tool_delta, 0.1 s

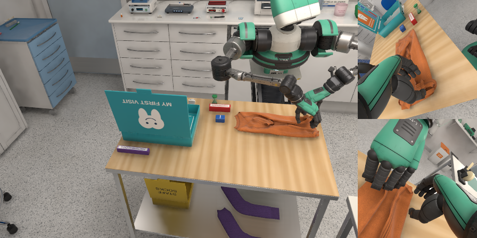R 515 858 1037, 1 100 0, 97 -1 -26, 38, tips 15 20 124, 21 73 125, 4 73 125, -12 74 122, -28 76 110. L 569 871 1140, 1 100 0, 100 -1 -10, 38, tips 15 -21 124, 21 -74 125, 4 -74 125, -13 -73 122, -28 -75 109. Base. Camera 1739, -4 62 79, 100 6 0

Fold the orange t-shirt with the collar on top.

R503524519499500494501t500500500i500500500m500500500r500500500l500500500 L500499513500501508500t500500500i500500500m500500500r500500500l500500500 B500500500
